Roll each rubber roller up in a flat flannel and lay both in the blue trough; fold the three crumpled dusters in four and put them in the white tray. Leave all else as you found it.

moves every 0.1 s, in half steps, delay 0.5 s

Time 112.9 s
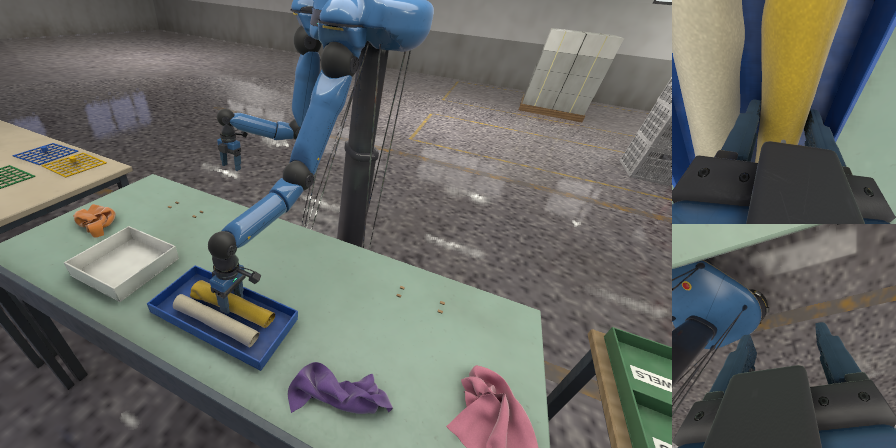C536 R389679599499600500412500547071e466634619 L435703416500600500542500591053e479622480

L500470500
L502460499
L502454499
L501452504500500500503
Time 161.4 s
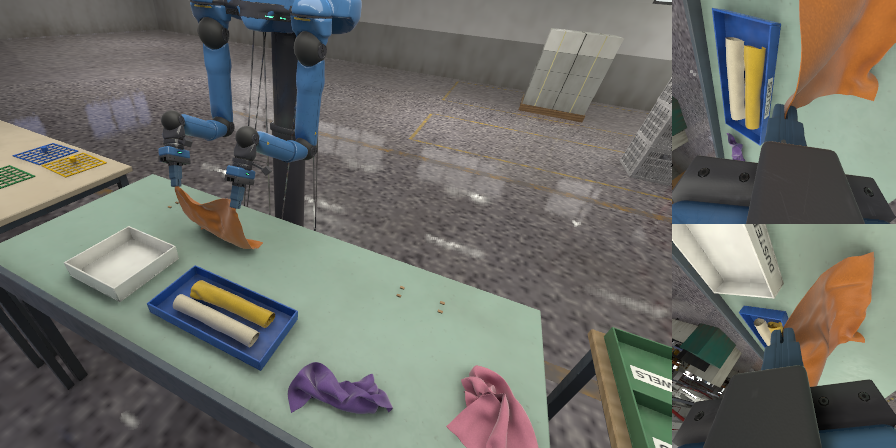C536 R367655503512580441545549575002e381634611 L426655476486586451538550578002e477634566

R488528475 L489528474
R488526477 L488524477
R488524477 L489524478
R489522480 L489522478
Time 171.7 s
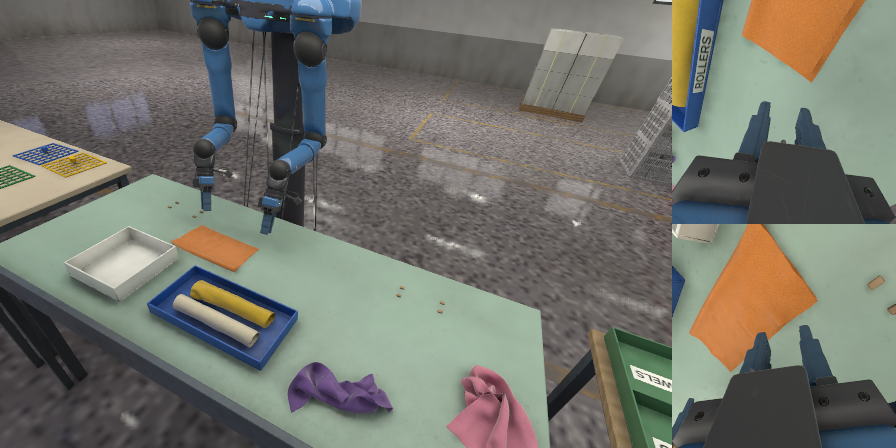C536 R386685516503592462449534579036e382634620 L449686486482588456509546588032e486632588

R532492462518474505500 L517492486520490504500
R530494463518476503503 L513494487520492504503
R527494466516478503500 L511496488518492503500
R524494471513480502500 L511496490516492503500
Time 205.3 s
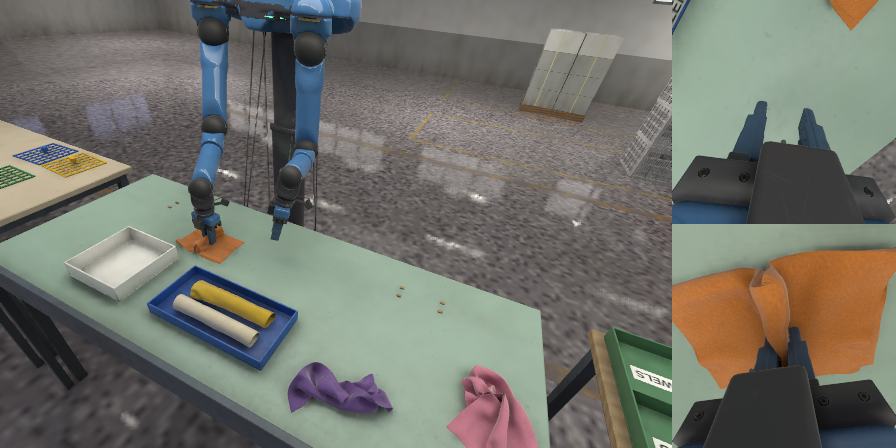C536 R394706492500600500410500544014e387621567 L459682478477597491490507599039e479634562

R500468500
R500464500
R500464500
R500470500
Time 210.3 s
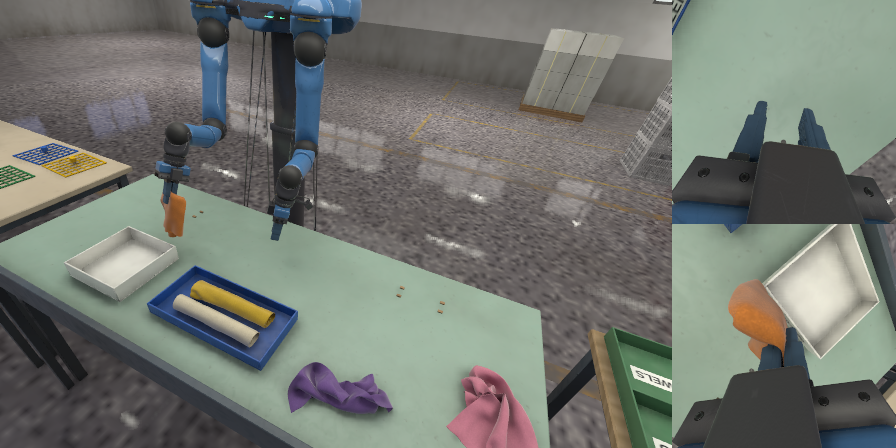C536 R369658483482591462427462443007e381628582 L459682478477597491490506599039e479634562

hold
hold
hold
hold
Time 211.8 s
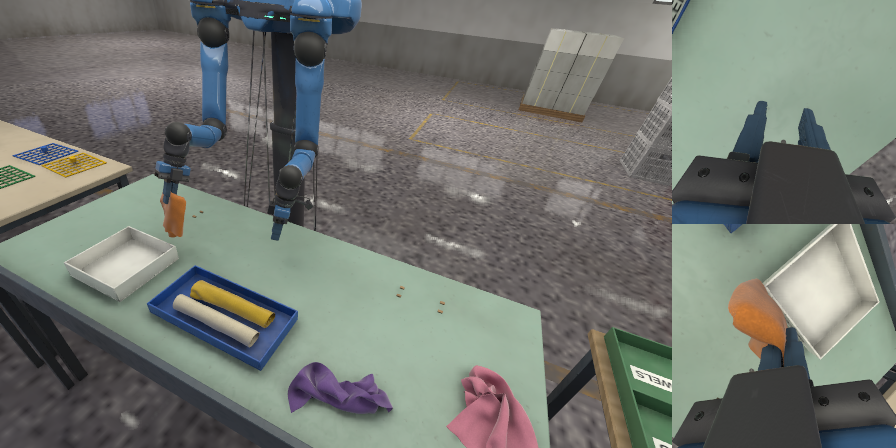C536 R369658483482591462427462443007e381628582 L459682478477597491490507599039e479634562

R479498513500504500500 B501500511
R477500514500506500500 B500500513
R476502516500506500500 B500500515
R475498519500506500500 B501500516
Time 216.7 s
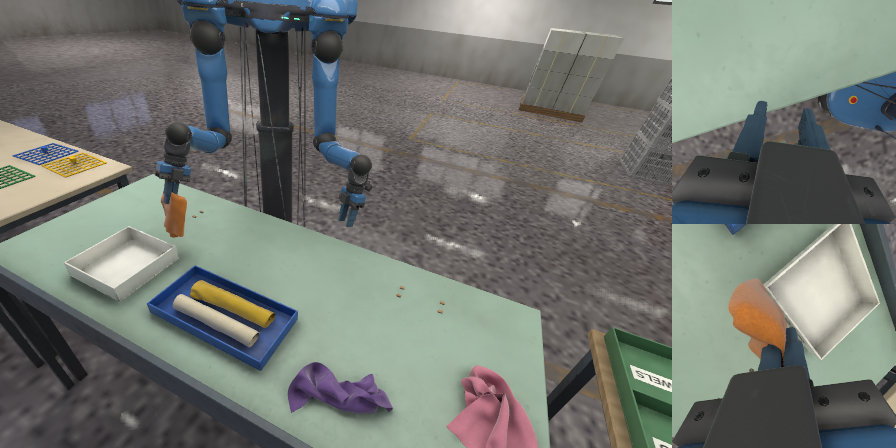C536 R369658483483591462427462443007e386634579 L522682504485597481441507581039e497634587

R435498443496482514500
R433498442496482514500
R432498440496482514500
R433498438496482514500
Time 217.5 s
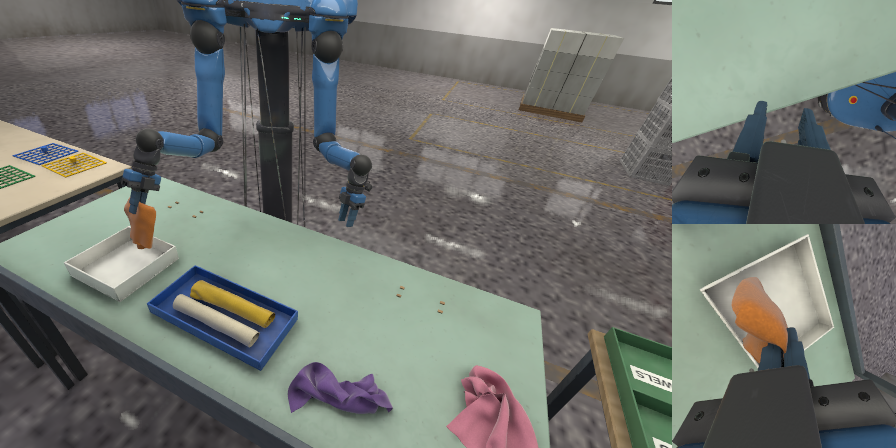C536 R348658463479587455446451431007e381632563 L522682504485597481441507581039e497634587

R464498447497496505500
R472500446499498503500
R476504447
R476506447
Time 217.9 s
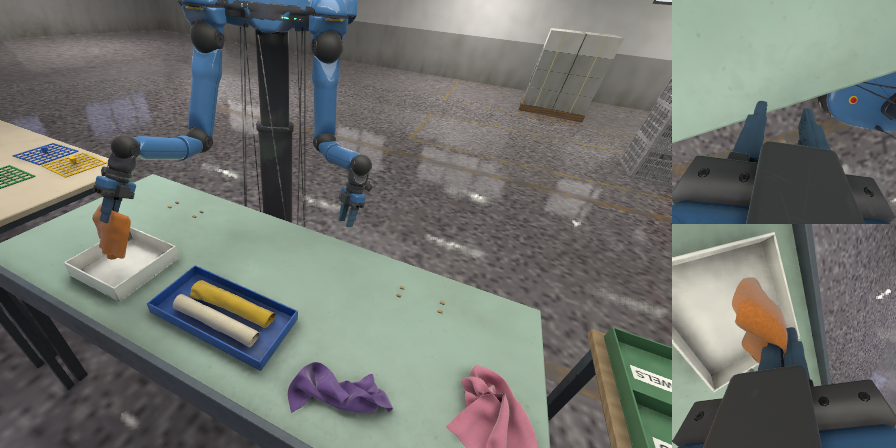C536 R334658450477583450460445427007e375628552 L522682504485597481441507581039e497634587

R477508449
R479508454
R481512462
R486514471
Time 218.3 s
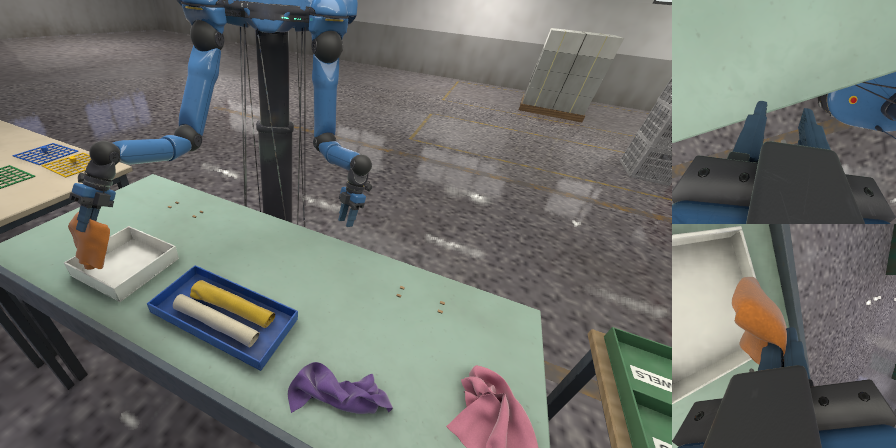C536 R325658437476582448465443426007e369622541 L522682504485597481441507581039e497634587

R492516482
R498520492
R500526500
R502536506
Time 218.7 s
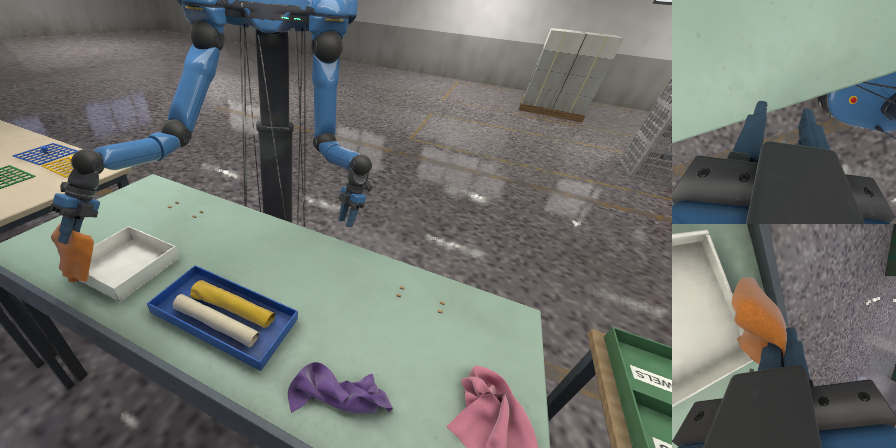C536 R320660426476582448465443426007e365614530 L522682504485597481441507581039e497634587

R502540508
R504540507
R504536507
R506530511
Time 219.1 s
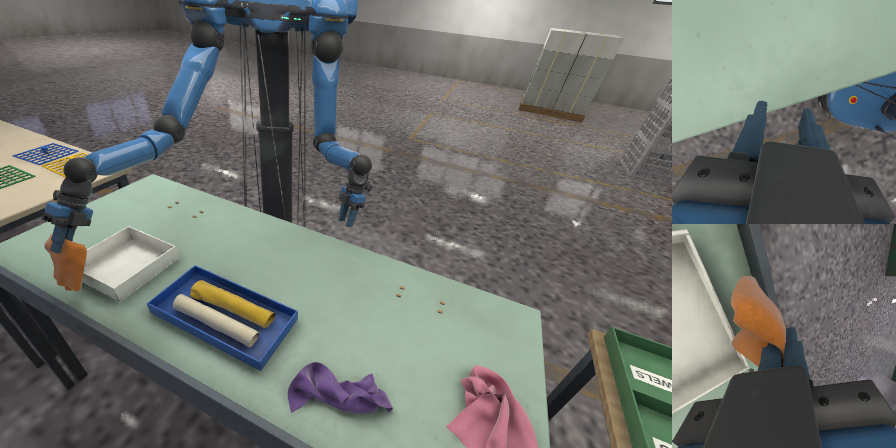C536 R318663421476582448465443426007e362609525 L522682504485597481441507581039e497634587

R507526516
R509520520
R512518523
R514520529
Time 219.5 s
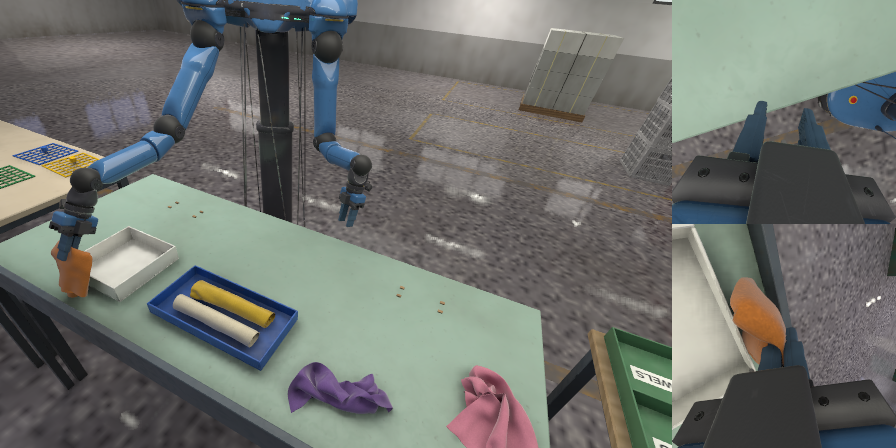C536 R319673422476582448465443426007e363609525 L522682504485597481441507581039e497634587

R514518531
R513518527
R512520525
R512522523
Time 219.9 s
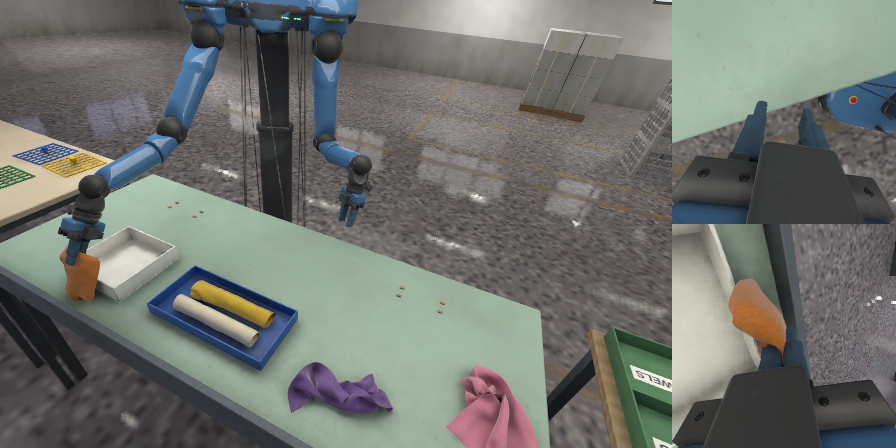C536 R320679425476582448465443426007e364612528 L522682504485597481441506581039e497634587

R510524524
R509524520
R509524520
R511524520
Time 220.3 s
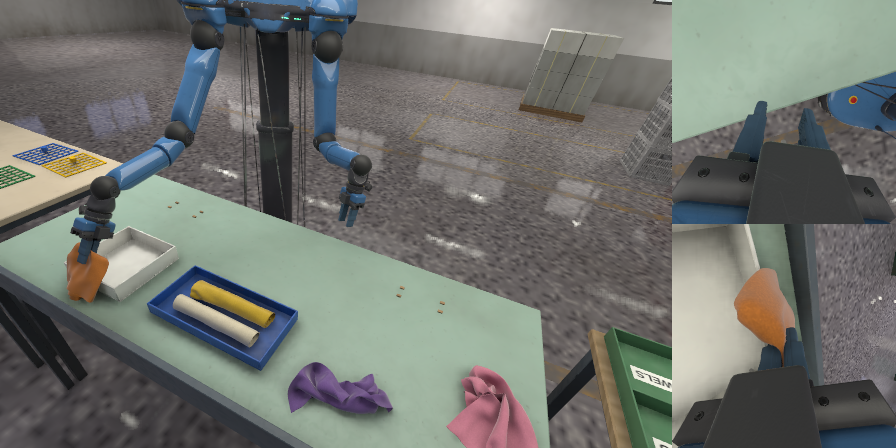C536 R323682431476582448465443426007e367618535 L522682504485597481441507581039e497634587

R511524522
R509522520
R509520520
R509518522
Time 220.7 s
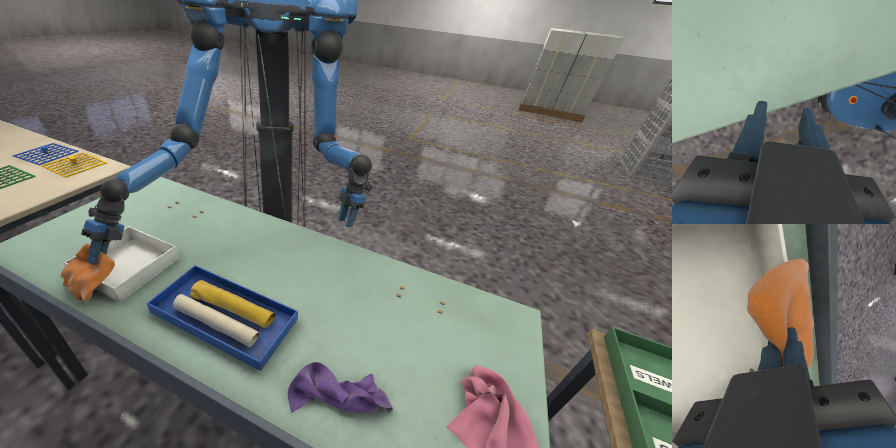C536 R325688436476582448465443426007e369621539 L522682504485597481441506581039e497634587

R511516522
R512516523
R509512522
R509512520
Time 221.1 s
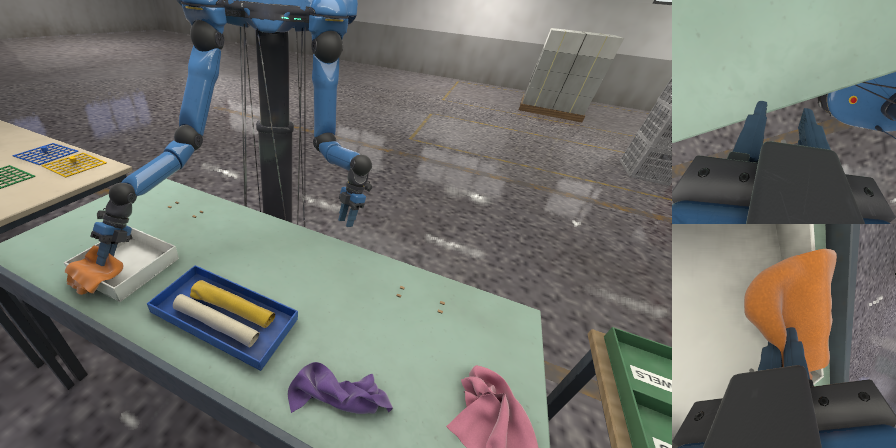C536 R327694441476582448465443426007e370623543 L522682504485597481441507581039e497634587

R507508515
R505506509
hold
hold
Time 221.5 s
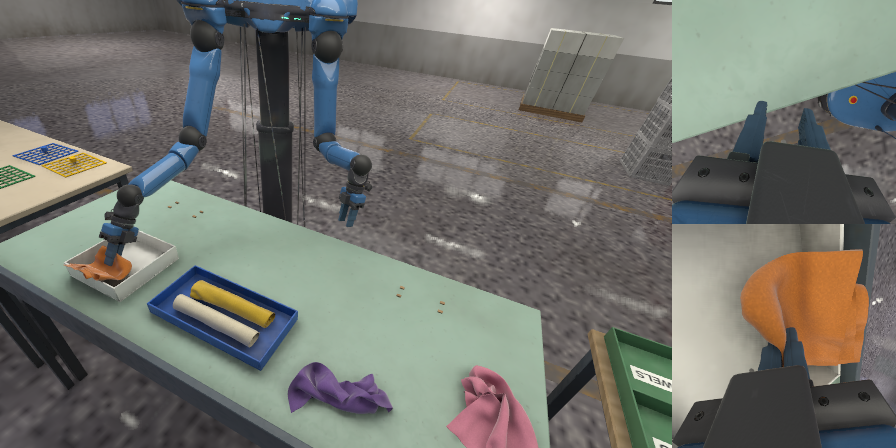C536 R330697446476582448465443426007e372626548 L522682504485597481441507581039e497634587

hold
hold
R504500511
R509502522
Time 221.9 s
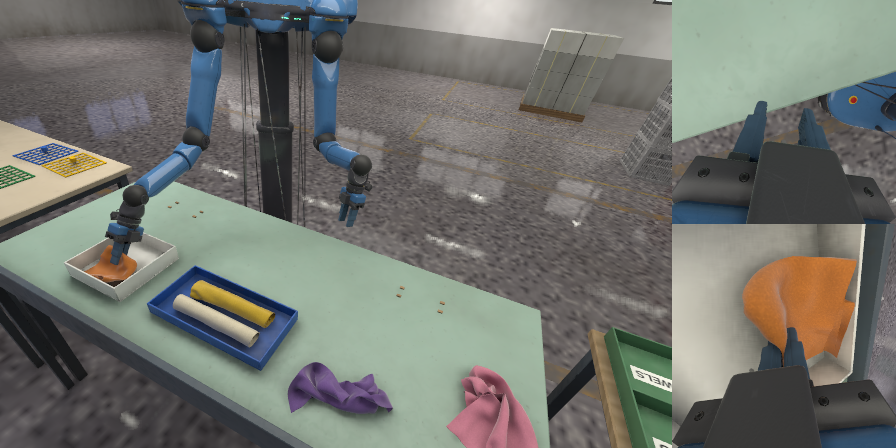C536 R331700449476582448465443426007e374627551 L522682504485597481441507581039e497634587

R513502527499500503500
R512500525
R512504525498500501500
R512504523
R510504524
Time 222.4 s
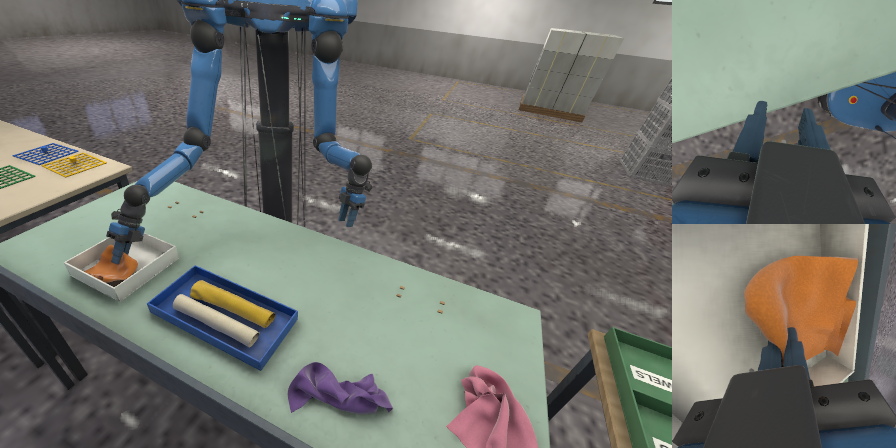C536 R332700451476582448465443426007e374628552 L522682504485597481441506581039e497634587

R510502524
R507502515
hold
hold
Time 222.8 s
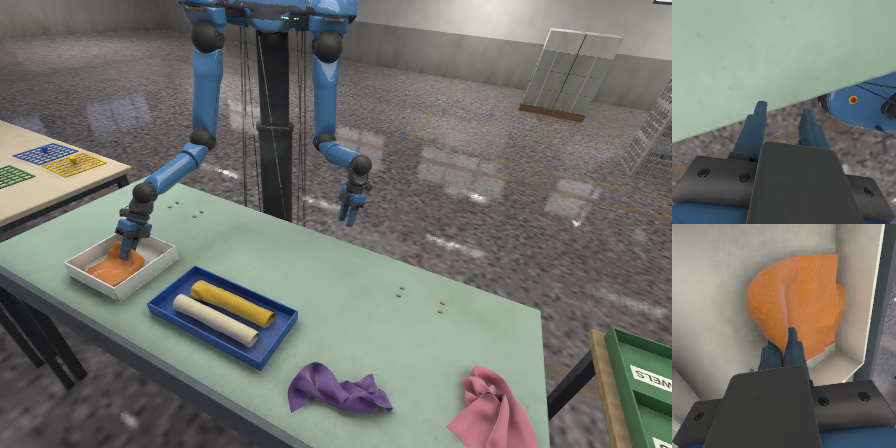C536 R335700457475581447466442426007e377630559 L522682504485597481441507581039e497634587

hold
hold
hold
R498500501
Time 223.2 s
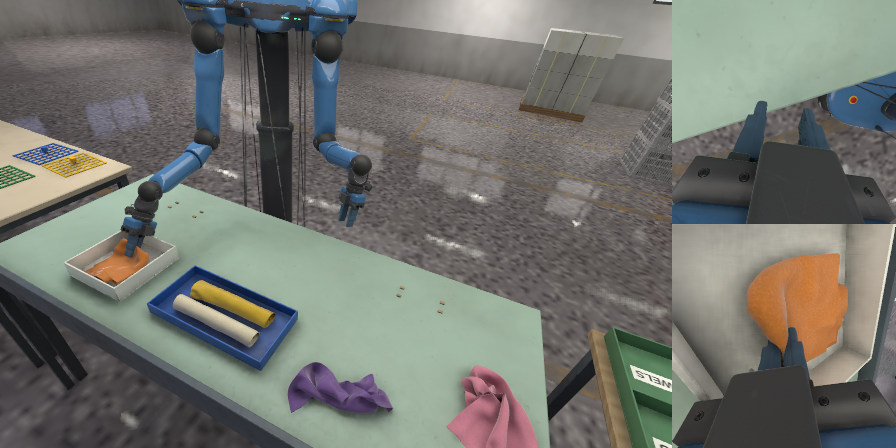C536 R337701461475581447466442426007e379632563 L522681504485597481441507581039e497634587

hold
hold
hold
R500500500498500501505
R500498500
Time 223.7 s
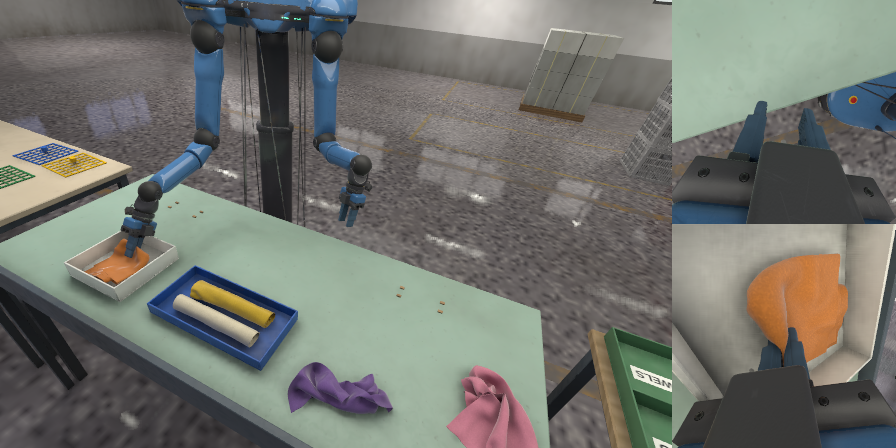C536 R336701460475581447466442426007e379632563 L522682504485597481441507581039e497634587

R500498500500500500509
R500498500
hold
hold
R500498500500500500509
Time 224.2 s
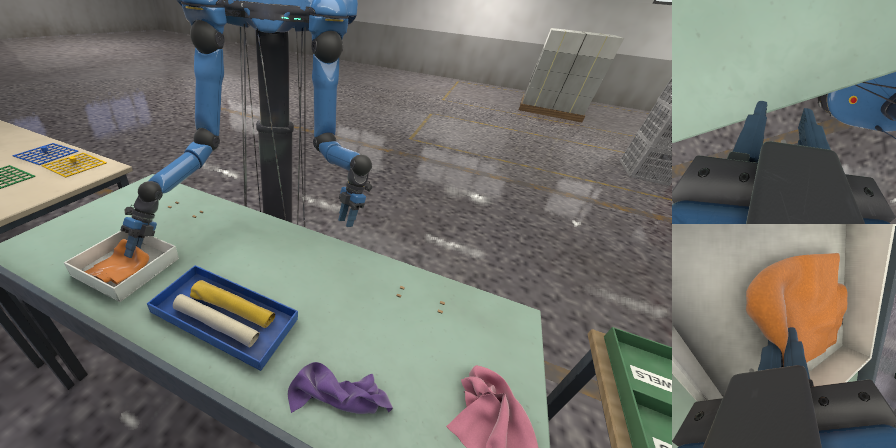C536 R336701460475581447466441427007e379632563 L522682504485597481441506581039e497634587

hold
R500496500500500500505
hold
R501494502
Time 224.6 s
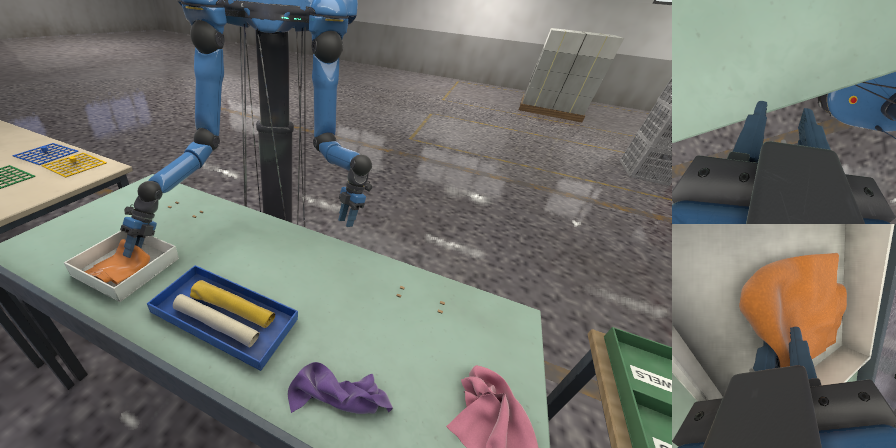C536 R336701460475581447466441427016e379632563 L522682504485597481441507581039e497634587

R502490506
R506484511500500500503
R508480518
R509474520
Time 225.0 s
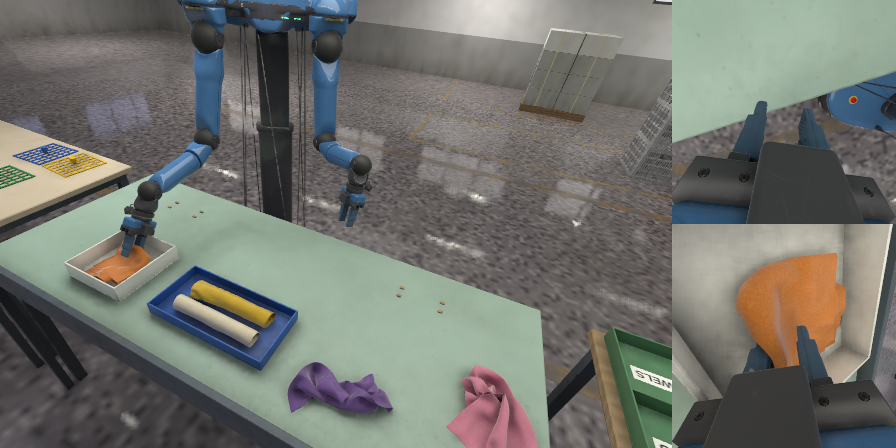C536 R336700460475581447466441427030e379632563 L522682504485597481441507581039e497634587

R511472522
R511470520
R508470518
R507468515504500499500
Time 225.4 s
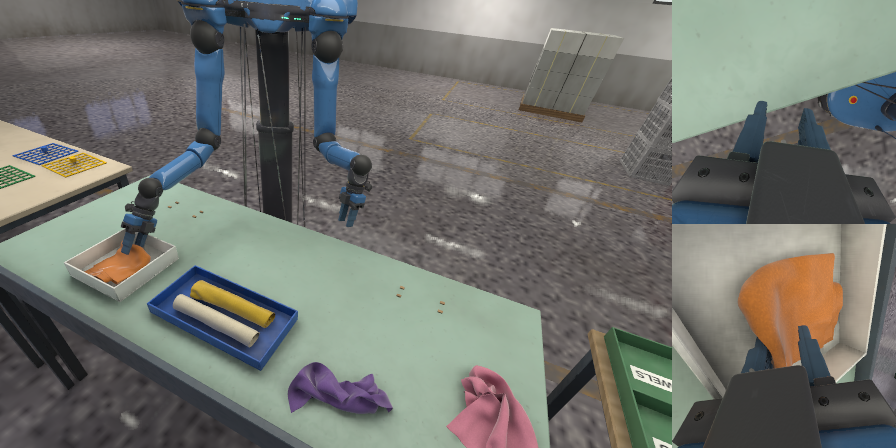C536 R337698462475581447466441427033e380632565 L522682504485597481441506581039e497634587

R507466515507500496500
R504464511513500494500
R504464511522500491500
R506462511527500487500
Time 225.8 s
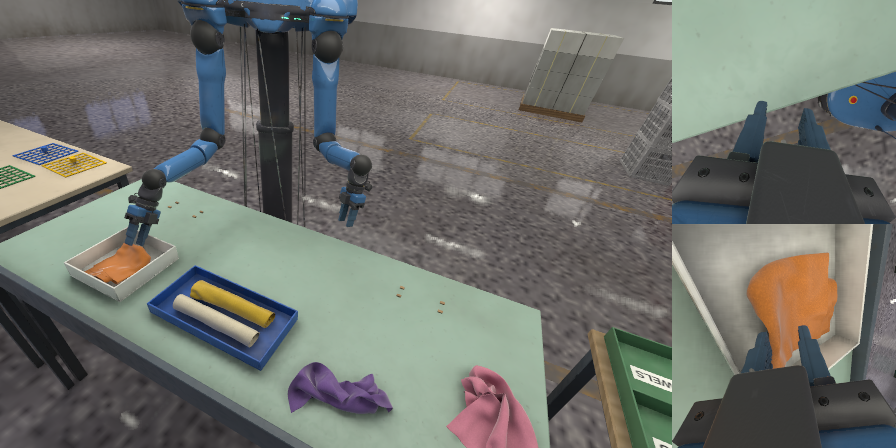C536 R339691467475581447466441427033e382633571 L522682504485597481441507581039e497634587

R506462513529500486500
R506466513527500487500
R506472511523500488500
R502480508516500493500
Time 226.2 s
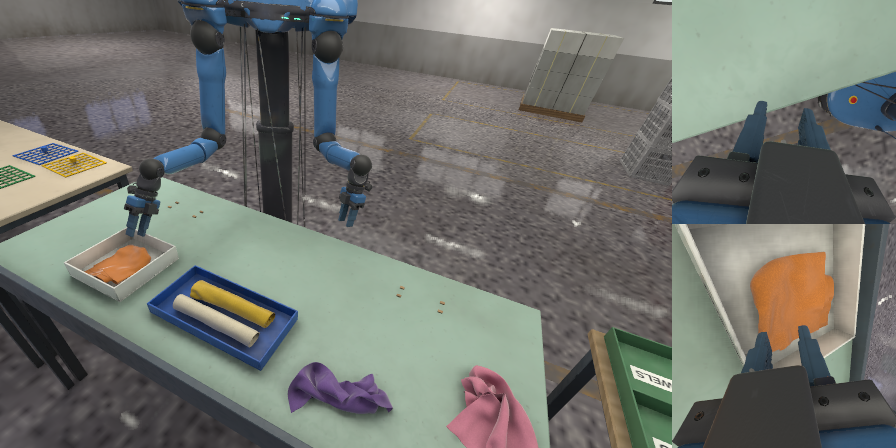C536 R341684470478586453464448422033e382634573 L522682504485597481441507581039e497634587

R501490502
hold
hold
R488510502501498489500
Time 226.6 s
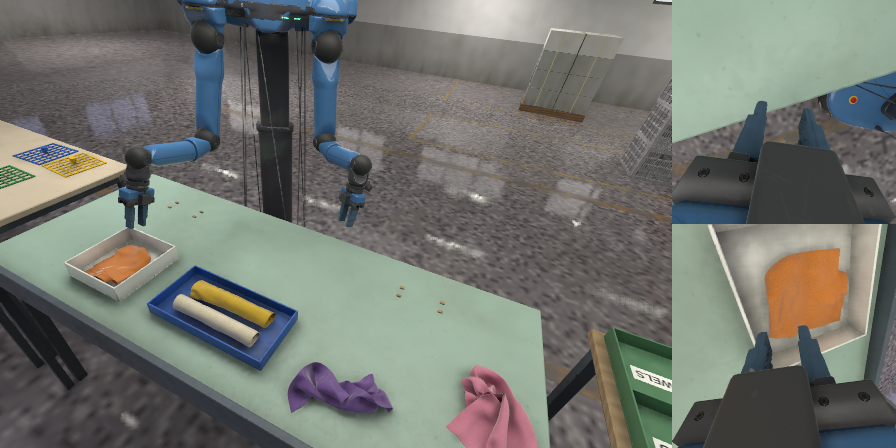C536 R342676473487595472460469414033e379632564 L522682504485597481441507581039e497634587

R478520503501496479500
R470526504503496472500
R465528503505496469500
R461528504504498467500
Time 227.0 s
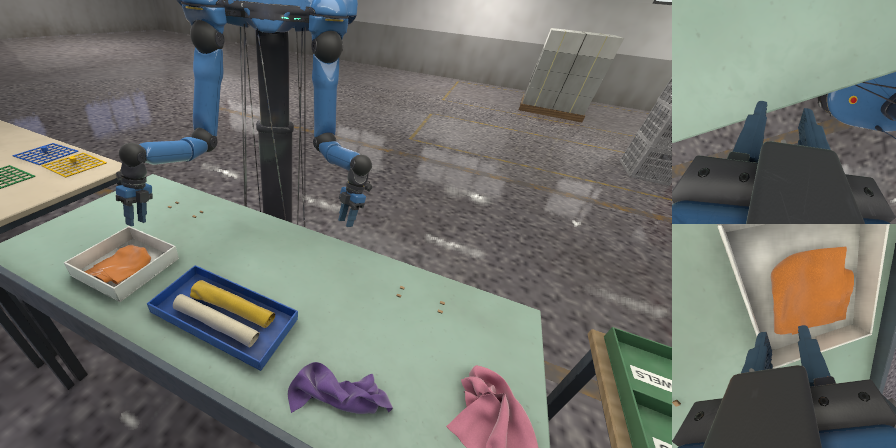C536 R342674473489597477459474413033e377631560 L522682504485597481441507581039e497634587

R462530506503498465500
R466530507502496468500
R472530505502496474500
R480530502500498481500
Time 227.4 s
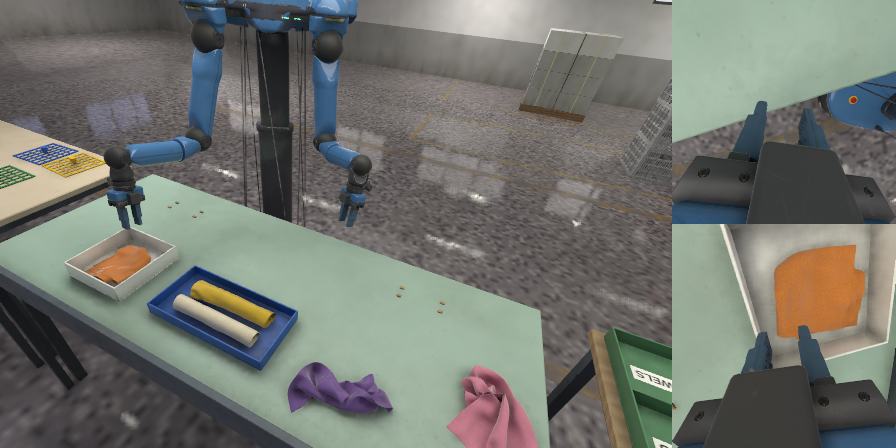C536 R337679474506597478458483411033e373629557 L522682504485597481441507581039e497634587

R486530502500500487500
R496532499
R507534496
R515536495
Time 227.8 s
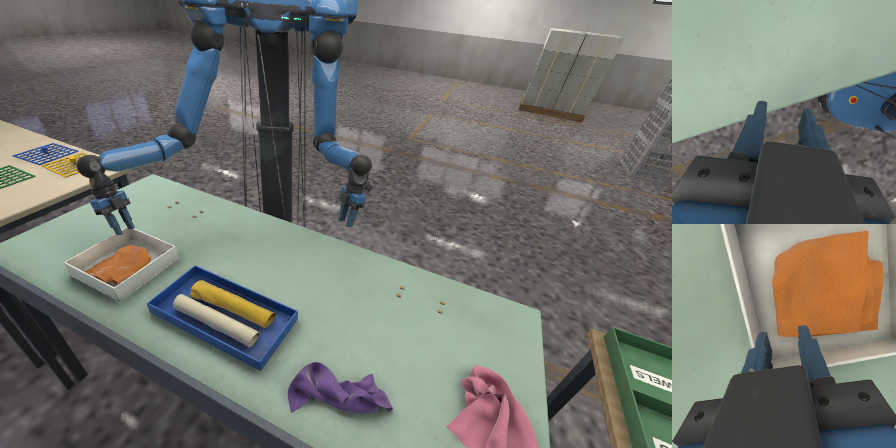C536 R330685475528594481457495410033e361624550 L522682504485597481441507581039e497634587

R516534493
R516530493500500500500
R513524494
hold
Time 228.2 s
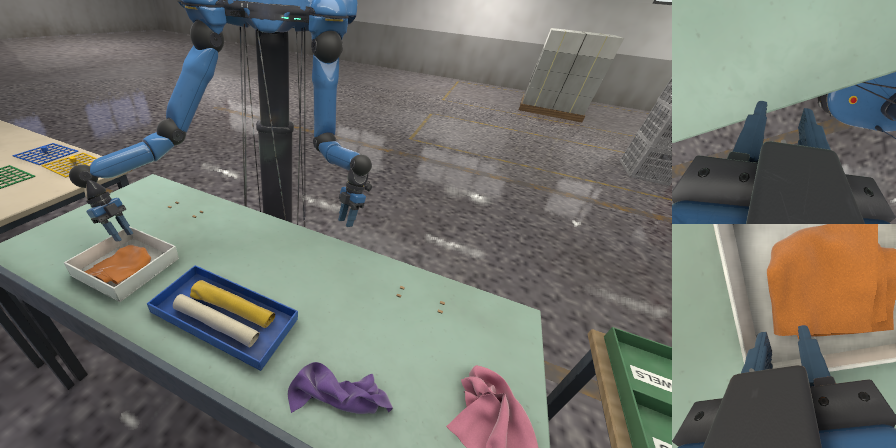C536 R327693475539590482457500409033e354619545 L522681504485597481441507581039e497634587

R502502499
hold
hold
hold
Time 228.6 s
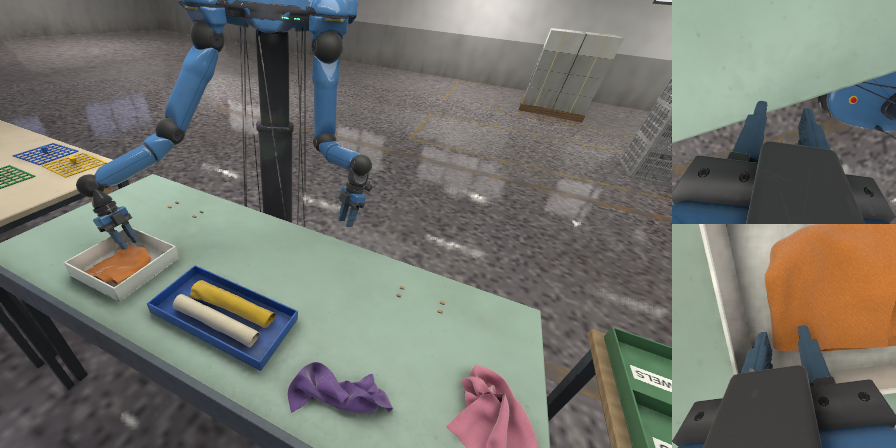C536 R331700473539591482458500409033e354618543 L522682504485597481441507581039e497634587

R502506499
R506512498
R505512496
R506512498
hold
R504512501
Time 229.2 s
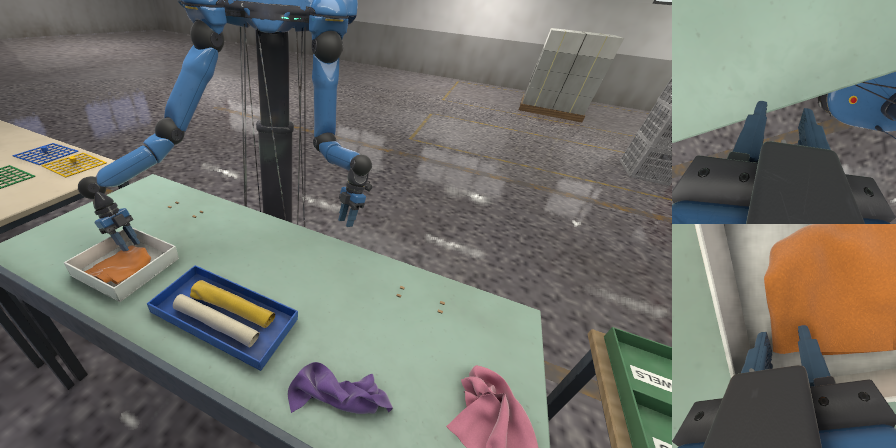C536 R331701473538591482457500409033e354618542 L522682504485597481441507581039e497634587

hold
R505512503504498499497
hold
R505512503501500497495
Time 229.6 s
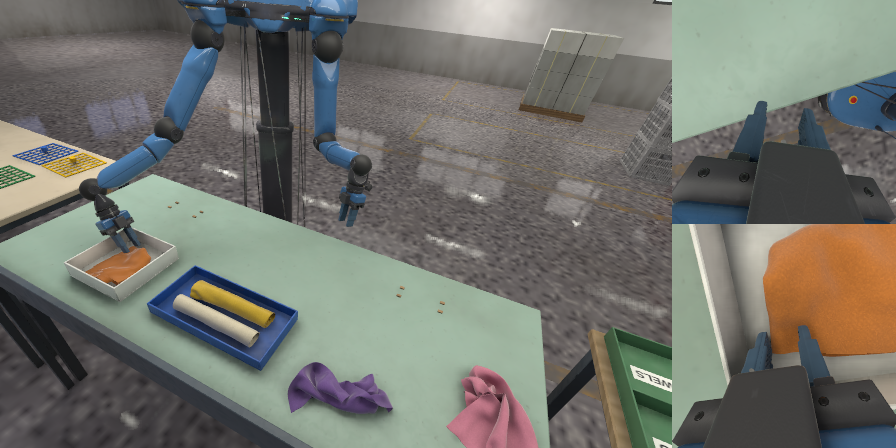C536 R332703472538591481457499410033e354617541 L522681504485597481441507581039e497634587

hold
R506512504504500499496
hold
R506512506503500497496
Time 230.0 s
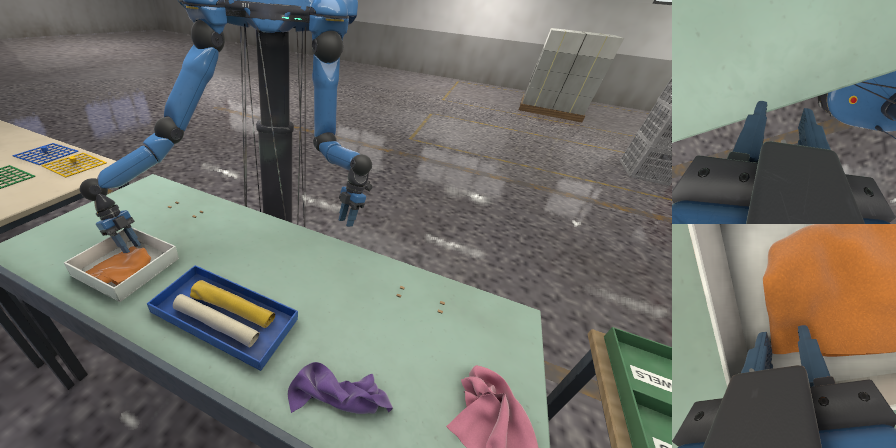C536 R332703472538591481458499409033e354617541 L522681504485597481441507581039e497634587

hold
R505512509504500499495
hold
R504512507503500497496
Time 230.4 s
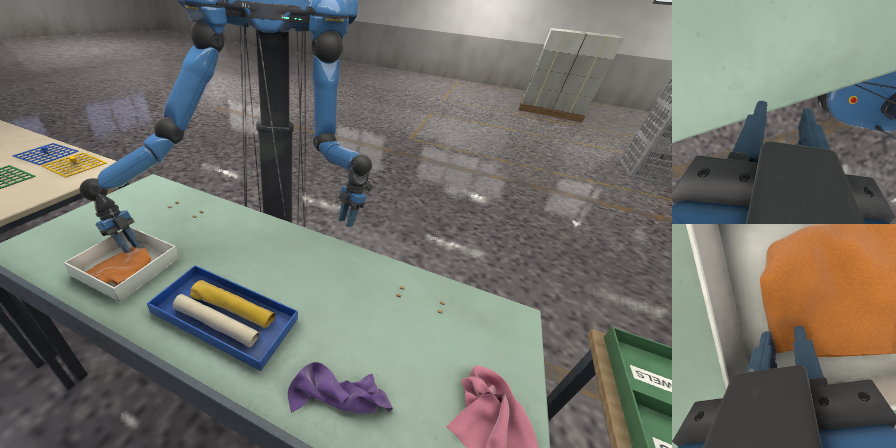C536 R332703472537591481458498409024e354617541 L522682504485597481441507581039e497634587

R504512507
R504512507504500499496
hold
R505512509504500499497
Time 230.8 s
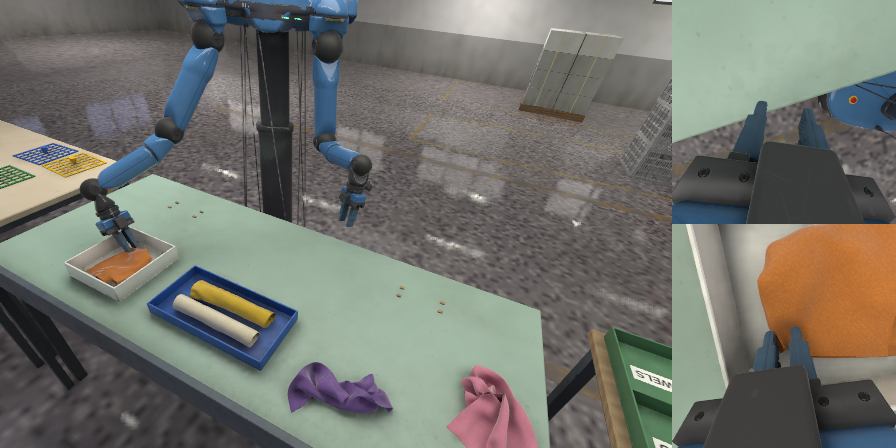C536 R332703472538591480458498409017e354617541 L522682504485597481441507581039e497634587

hold
hold
hold
R504512507
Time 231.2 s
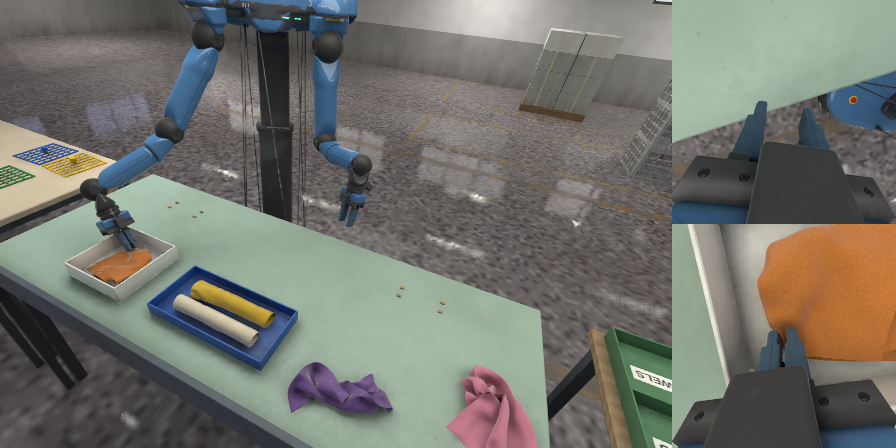C536 R332703472538591480458498409009e354617541 L522682504485597481441507581039e497634587

hold
hold
hold
hold
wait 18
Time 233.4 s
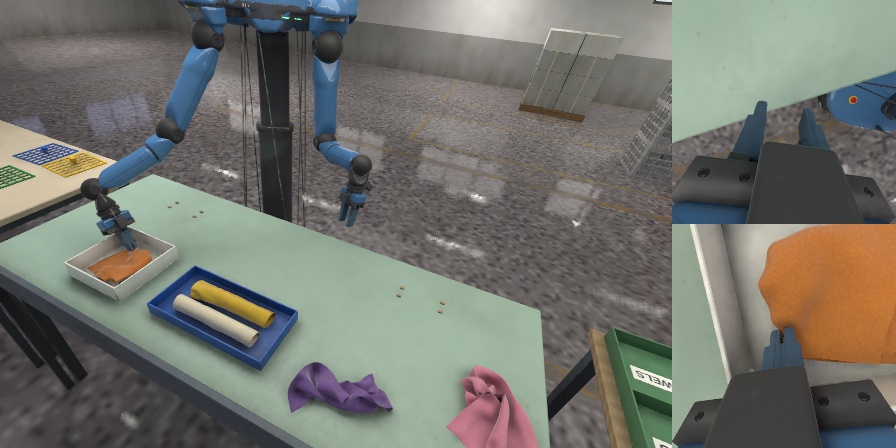C536 R332703472538591481458498409003e355618542 L522681504485597481441507581039e497634587

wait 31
R504506505
R504498505
R503490503
R501482502
R499474498498500501500
R503468497497500503500
R504462492494502506500
R505458488490502509500
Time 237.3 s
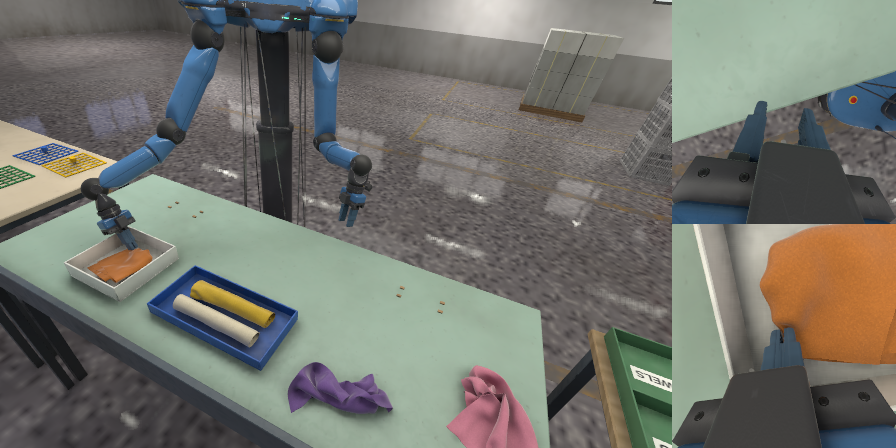C536 R333703473538591481458499409003e355619542 L522682504485597481441507581039e497634587

R506458487489504510500
R506458487488504508500
R505464488490502508500
R503472491494502506500
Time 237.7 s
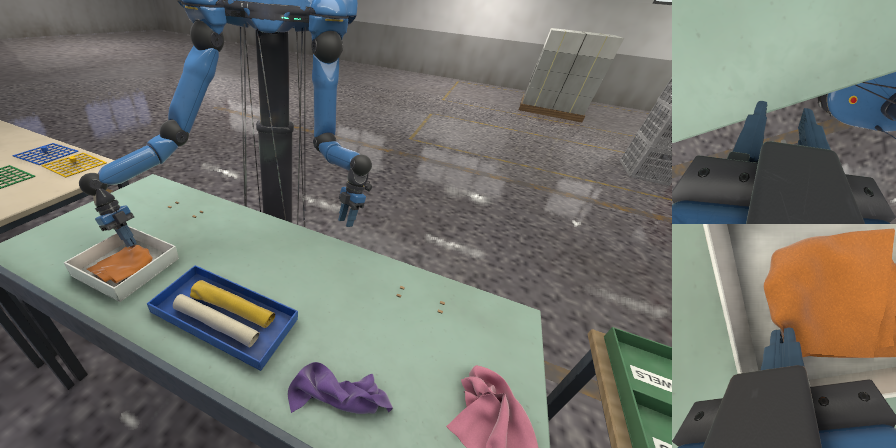C536 R333698473537591481457498410003e358621545 L522681504485597481441507581039e497634587

R503486495497500503500
R501496497498500501500
R500500500
hold
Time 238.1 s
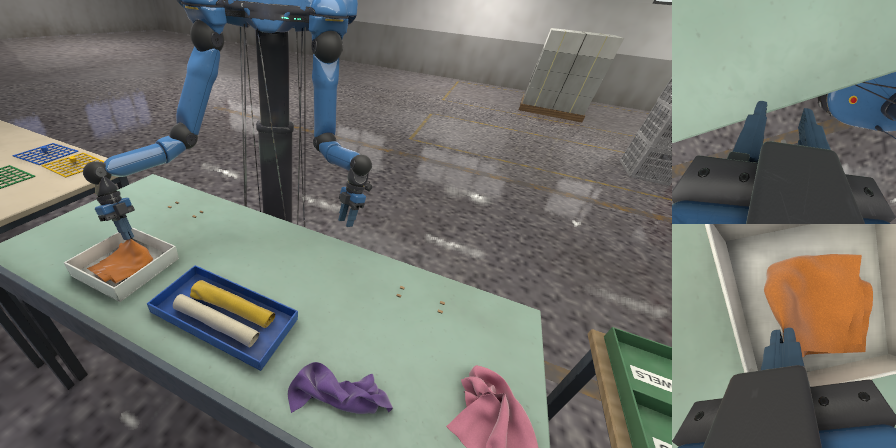C536 R334688470530591472456487411003e363625551 L522681504485597481441507581039e497634587

hold
hold
R501474496493502504500
R503446489486504509500
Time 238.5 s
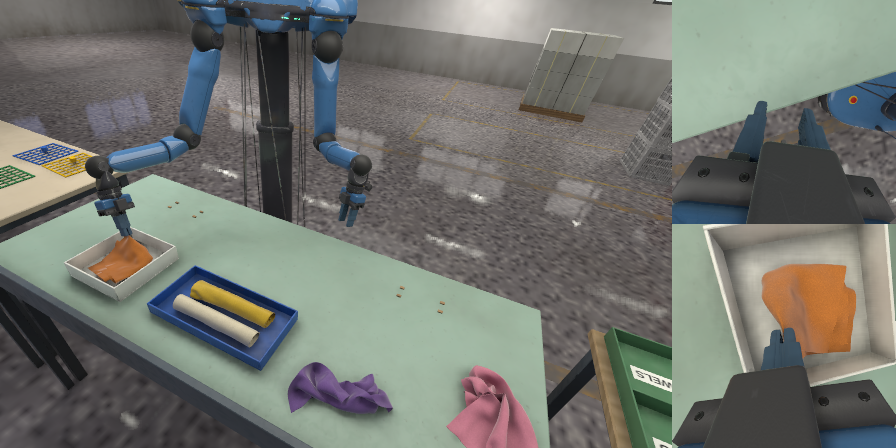C536 R335684468527591469455483412003e365626552 L522681504485597481441507581039e497634587

R506428485482504510500
R507420483480504511500
R507416483478504511500
R505414482478504511500
R505414484478504511500
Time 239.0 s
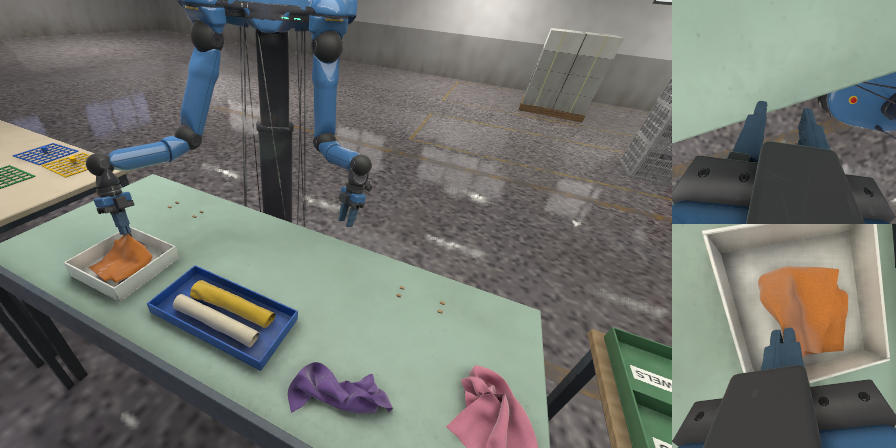C536 R335680468524591465455479413003e366627553 L522682504485597481441506581039e497634587

R506416487480504511500
R510418492484504507500
R512420498485504505500
R514418504485502507500
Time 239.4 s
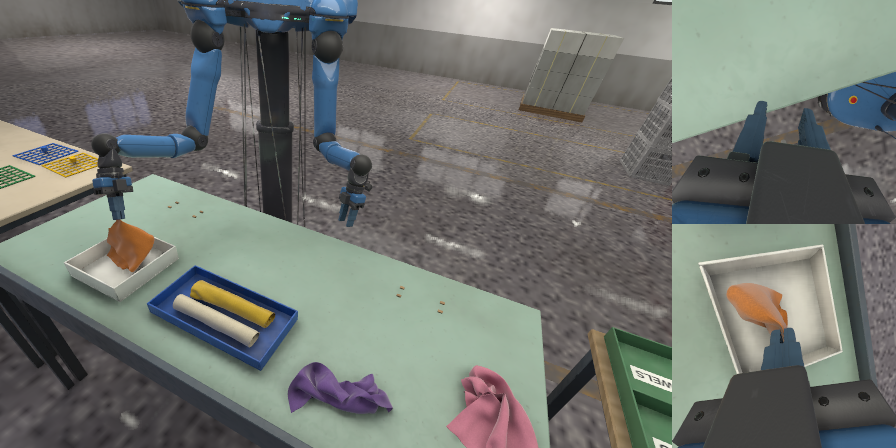C536 R336662464515586451455462419003e370629558 L522682504485597481441507581039e497634587

R515416508485502507500
R516416510485502505500
R516420512485502505500
R517426513487502504500
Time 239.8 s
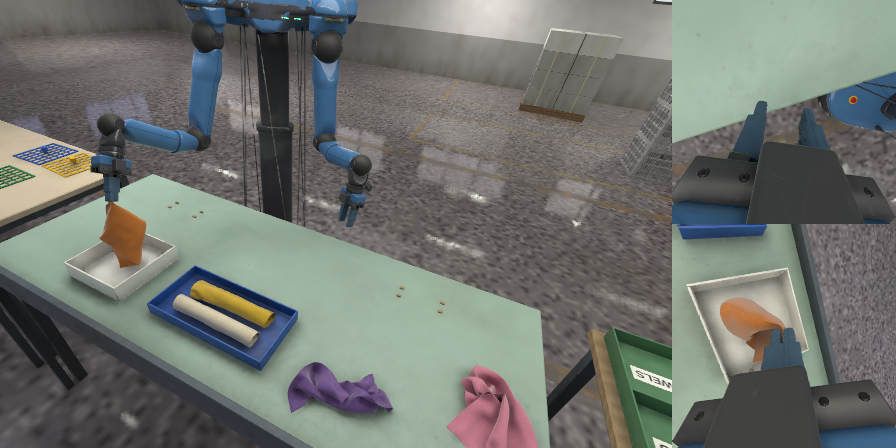C536 R338644462507579439455448427003e372630559 L522682504485597481441507581039e497634587

R514432512489502504500
R512442511490500503500
R511454507493500504500
R506476504
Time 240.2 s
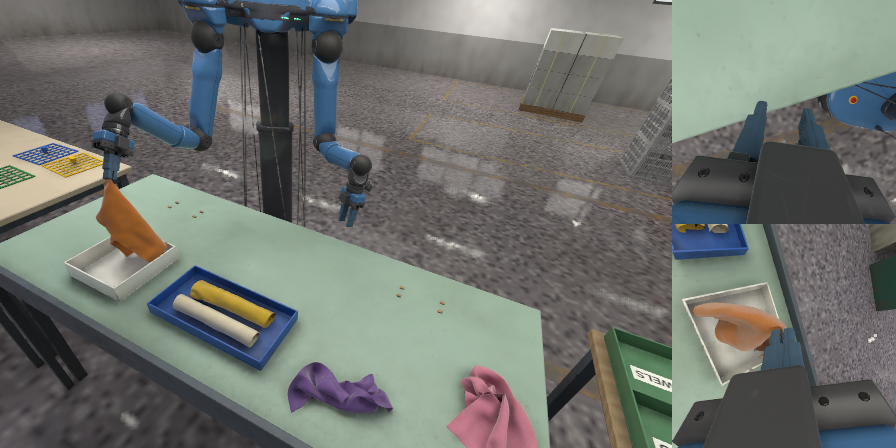C536 R341625464502572430457438435003e373630560 L522682504485597481441507581039e497634587

hold
hold
hold
hold
